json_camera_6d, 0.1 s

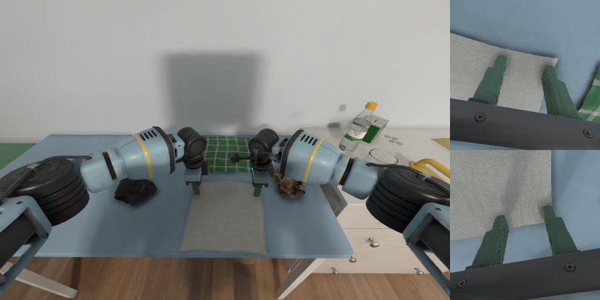R 115 140 632, 1 77 64, 1 -64 77, 42. L -102 135 637, -1 77 64, 1 -64 77, 43. Base. Head 0 40. Camera 1336, 0 -77 -64
{"right": {"position": [0.115, 0.140, 0.632], "rotation": [-1.000, -0.003, 0.012, 0.011, -0.642, 0.766], "gripper": 0.042}, "left": {"position": [-0.102, 0.135, 0.637], "rotation": [-1.000, -0.015, 0.005, 0.014, -0.643, 0.766], "gripper": 0.043}, "base": [0.000, 0.000, 0.000], "head": [0.001, 0.699]}

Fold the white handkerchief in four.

{"right": {"position": [0.115, 0.142, 0.637], "rotation": [-1.000, -0.003, 0.013, 0.012, -0.641, 0.768], "gripper": 0.042}, "left": {"position": [-0.102, 0.135, 0.646], "rotation": [-1.000, -0.014, 0.017, 0.022, -0.643, 0.766], "gripper": 0.043}, "base": [0.000, 0.000, 0.000], "head": [0.000, 0.698]}
